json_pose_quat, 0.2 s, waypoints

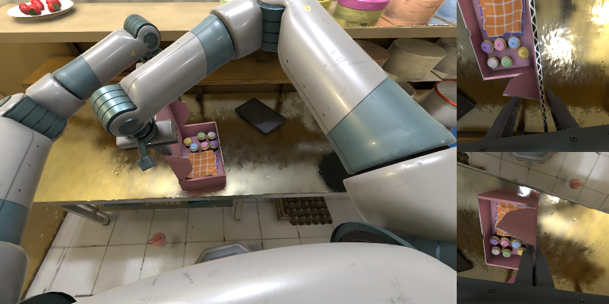R 479 117 217, 34 -4 -94, 2 100 -3, 3. L 729 98 223, 18 -4 -98, 1 100 -4, 53. Base. Head -12 54. Camera 128 -13 661, 57 -12 -81, -20 -98 0
{"right": {"position": [0.479, 0.117, 0.217], "rotation": [0.173, 0.005, 0.985, -0.017], "gripper": 0.003}, "left": {"position": [0.729, 0.098, 0.223], "rotation": [0.092, 0.003, 0.996, -0.018], "gripper": 0.053}, "base": [0.000, 0.000, 0.000], "head": [-0.201, 0.948]}

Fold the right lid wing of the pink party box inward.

{"right": {"position": [0.480, 0.117, 0.218], "rotation": [0.173, 0.002, 0.985, -0.016], "gripper": 0.000}, "left": {"position": [0.717, 0.097, 0.223], "rotation": [0.074, 0.003, 0.997, -0.020], "gripper": 0.051}}
